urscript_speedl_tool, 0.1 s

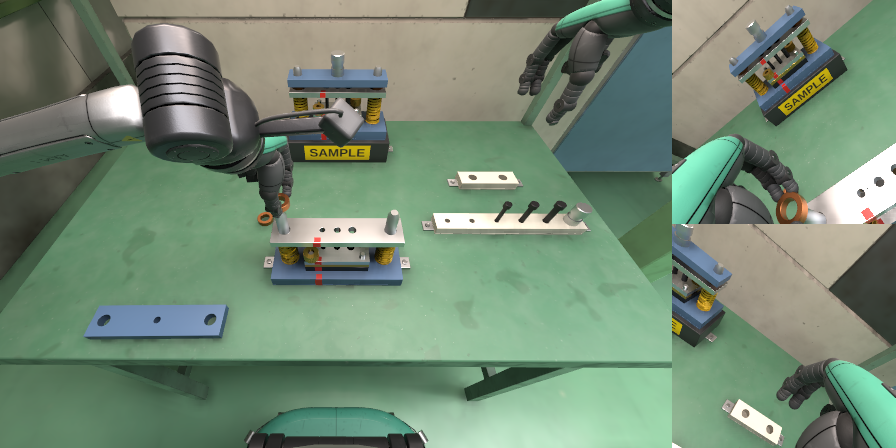R 293 202 385, 0 100 0, 1 0 100, 63, tips 15 8 125, 24 86 126, 6 86 125, -10 40 66, -22 39 59. L -81 288 275, -1 100 -1, -1 -1 -100, 23, tips 15 -26 124, 24 -64 126, 6 -65 125, -10 -42 56, -22 -41 51. Base. Head 0 44. Camera 465, 0 78 62, 100 0 0

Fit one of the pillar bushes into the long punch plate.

speedl(in_tool([0.000, 0.000, 0.000, 0.00, 0.00, 0.00]), a=5) # right
rq_move(88) # right
set_thumb([0.000, 0.000, 0.000]) # right
set_index([0.000, 0.000, 0.000]) # right
set_middle([0.000, 0.000, 0.000]) # right
set_ring([0.000, 0.000, 0.000]) # right
set_little([0.000, 0.000, 0.000]) # right
speedl(in_tool([0.003, -0.003, 0.002, 0.00, 0.00, 0.00]), a=5) # left
rq_move(233) # left
set_thumb([0.000, 0.000, 0.000]) # left
set_index([0.000, 0.000, 0.000]) # left
set_middle([0.000, 0.000, 0.000]) # left
set_ring([0.000, 0.000, 0.000]) # left
set_little([0.000, 0.000, 0.000]) # left
set_base([0.000, 0.000, 0.00])
set_head([0.00, 0.00])
